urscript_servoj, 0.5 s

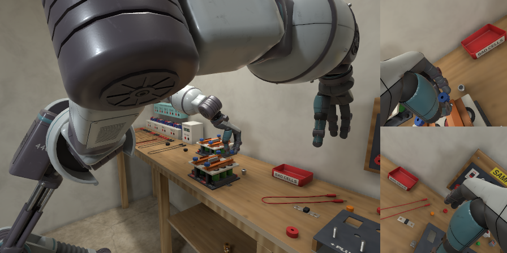R joints 59 118 -21 103 115 -54 2, 583 -637 312, 0 0 -100, 100 0 0, 119, tips 21 -14 152, 30 130 154, 6 130 155. L joints 138 11 -99 103 66 -81 92, 699 -194 134, -1 0 -100, -100 6 1, 17, tips 21 -39 153, 34 -76 155, 9 -77 154. Torso joints 346. Base. Camera -54 -834 464, 60 77 -20, 78 -62 -3
servoj([1.0217, 2.0661, -0.3645, 1.7944, 2.0089, -0.9465, 0.0371]) # right
rq_move(0) # right
set_thumb([0.021, -0.014, 0.152]) # right
set_index([0.030, 0.130, 0.154]) # right
set_middle([0.006, 0.130, 0.155]) # right
servoj([2.4112, 0.1977, -1.7290, 1.8020, 1.1536, -1.4066, 1.6144]) # left
rq_move(219) # left
set_thumb([0.021, -0.039, 0.153]) # left
set_index([0.034, -0.076, 0.155]) # left
set_middle([0.009, -0.077, 0.154]) # left
set_torso([0.346])
set_base([0.000, 0.000, 0.0000])

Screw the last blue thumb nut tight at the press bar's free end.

servoj([1.0225, 2.0658, -0.3655, 1.7947, 2.0091, -0.9461, 0.0370]) # right
servoj([2.4032, 0.2062, -1.7295, 1.8201, 1.1364, -1.3997, 1.6330]) # left
rq_move(252) # left
set_thumb([0.023, -0.048, 0.151]) # left
set_index([0.033, -0.071, 0.153]) # left
set_middle([0.009, -0.073, 0.153]) # left
set_base([0.000, 0.000, -0.0003])
